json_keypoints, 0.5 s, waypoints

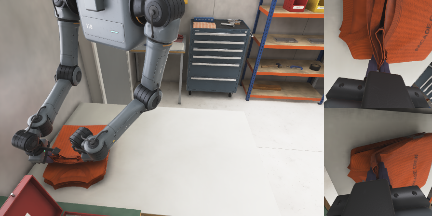R 390 -151 115, -30 -22 -93, -74 -56 37, 9. L 263 14 115, -29 -22 -93, -74 -56 37, 9. Base. Camera 635 647 869, -67 -46 -58, -56 83 0
{"right": {"points": [425.3, -124.0, 226.3, 400.4, -142.7, 109.5, 378.7, -159.2, 120.4]}, "left": {"points": [298.0, 41.0, 226.2, 252.0, 6.0, 120.0, 273.7, 22.6, 109.2]}, "base": [0.0, 0.0, 0.000]}

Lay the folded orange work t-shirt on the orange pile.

{"right": {"points": [439.5, -112.9, 210.6, 406.8, -137.7, 97.1, 389.3, -151.3, 107.8]}, "left": {"points": [312.7, 51.9, 210.9, 262.7, 13.6, 108.0, 280.3, 26.9, 97.4]}, "base": [0.1, 0.0, 0.000]}
